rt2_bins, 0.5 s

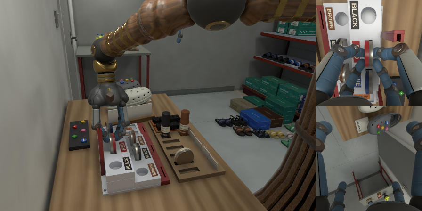R 591 -475 415, 37 -17 -91, 67 -63 39, 195, tips 0 -110 179, 109 0 179, 0 109 179, -109 0 179. L 781 104 119, -7 26 -96, 51 84 19, 24, tips 0 22 177, 22 -2 177, 2 -22 177, -21 2 177. Camera 646 774 531, -3 -91 -40, -100 2 3

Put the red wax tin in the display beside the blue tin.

0 128 128 128 128 128 128 0 128 128 128 128 128 128 128 128 128 128 128 128 128 128 123 128 128 128 243 128 128 128 128 128 128 127 128 128 129 127 127
